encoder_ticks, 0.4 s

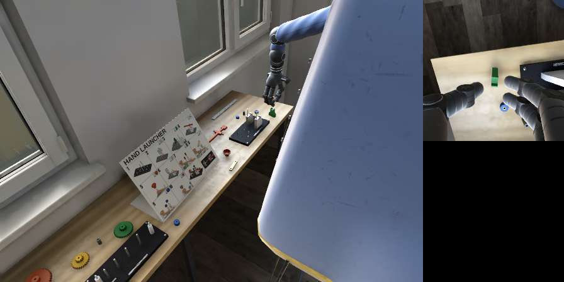R joints 52 76 -77 72 -64 -1 6, 595 -842 863, 0 1 -100, 19 98 1, 32, tips 0 -28 177, 15 26 178, -15 27 178. Torso joints 910. Base. Camera 8 454 1701, 50 -61 -62, -81 -58 -8
2634,2909,1176,2865,1321,2036,2116,32,0,-28,177,15,26,178,-15,27,178,910,0,0,2048

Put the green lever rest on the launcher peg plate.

2631,2904,1175,2861,1326,2031,2117,32,0,-28,176,15,27,178,-15,26,178,910,0,0,2048
